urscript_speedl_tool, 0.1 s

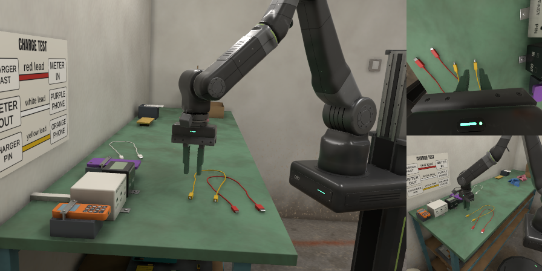R -11 285 905, 1 100 -1, -99 1 15, 23. Base. Camera 368, 1 21 98, 100 -6 0

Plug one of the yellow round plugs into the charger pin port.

speedl(in_tool([-0.023, 0.016, 0.037, 0.01, 0.02, -0.08]), a=5)
rq_move(202)
set_base([0.000, 0.000, 0.00])
